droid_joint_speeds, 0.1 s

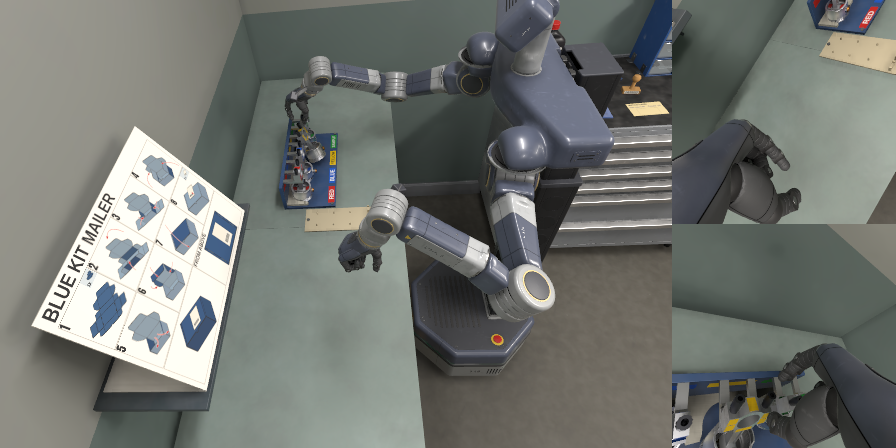R joints 30 69 -49 71 21 -96 50, 649 -296 179, -1 0 -100, 81 -59 -1, 44, tips 15 28 124, 21 82 127, 11 91 129, -10 41 66, -21 39 59. L joints 78 87 -63 96 92 -96 -6, 422 370 241, -24 11 -96, -88 40 27, 12, tips 15 -27 124, 15 -65 125, 7 -43 74, -10 -40 66, -22 -39 60. Torso joints 590. Base. Camera 405 929 1074, 9 -64 -77, -100 -3 -9

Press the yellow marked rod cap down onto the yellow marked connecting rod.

[0.29, -0.08, 0.05, 0.06, 0.66, 0.53, -1.17, 0.72, 0.000, 0.000, 0.000, 0.007, -0.054, -0.004, -0.013, -0.062, -0.015, 0.000, 0.000, 0.000, 0.000, 0.000, 0.000, -0.02, 0.00, -0.02, 0.01, -0.02, 0.01, 0.02, 0.88, 0.000, 0.000, 0.000, 0.000, 0.000, 0.000, 0.000, 0.000, 0.000, 0.000, 0.000, 0.000, 0.000, 0.000, 0.000, 0.006, 0.000, -0.003, 0.01]
